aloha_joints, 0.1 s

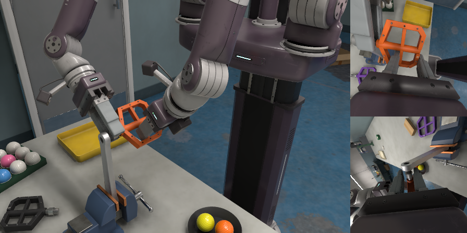R joints -5 57 11 79 -112 -56 -47, 532 21 256, -1 77 -64, 0 -64 -77, 27. L joints 0 40 23 97 68 44 30, 447 44 241, 0 -64 -77, -100 0 0, 45. Torso joints 847. Base. Camera 816 496 614, -60 -62 -51, -72 69 1
[-0.004, 0.690, 0.399, 1.701, 1.189, 0.766, 0.516, 0.48, -0.080, 0.989, 0.190, 1.371, -1.956, -0.977, -0.828, 0.29, 0.847, 0.000, 0.000, 0.000]

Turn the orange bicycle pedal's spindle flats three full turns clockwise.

[-0.002, 0.687, 0.400, 1.704, 1.196, 0.769, 0.518, 0.38, -0.075, 0.988, 0.186, 1.368, -1.963, -0.982, -0.821, 0.29, 0.847, 0.000, 0.000, 0.000]
